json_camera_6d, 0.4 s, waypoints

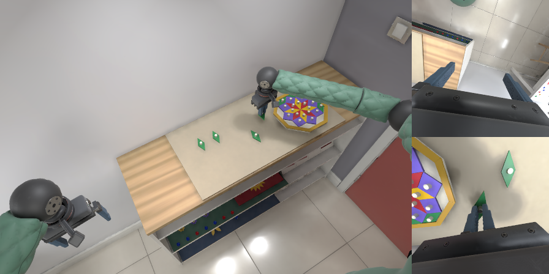R 264 -119 1179, 8 57 82, -82 50 -27, 11. L -322 247 674, 8 57 81, -83 49 -26, 110. Base. Camera 990, -8 -57 -82
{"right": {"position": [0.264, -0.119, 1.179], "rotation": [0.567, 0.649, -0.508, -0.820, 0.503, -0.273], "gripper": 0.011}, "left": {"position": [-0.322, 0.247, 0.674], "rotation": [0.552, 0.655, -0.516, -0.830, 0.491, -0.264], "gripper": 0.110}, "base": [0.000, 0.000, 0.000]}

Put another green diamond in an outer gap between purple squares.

{"right": {"position": [0.355, -0.142, 1.199], "rotation": [0.511, 0.680, -0.526, -0.856, 0.457, -0.240], "gripper": 0.000}, "left": {"position": [-0.322, 0.247, 0.674], "rotation": [0.552, 0.655, -0.517, -0.830, 0.492, -0.264], "gripper": 0.110}, "base": [0.000, 0.000, 0.000]}
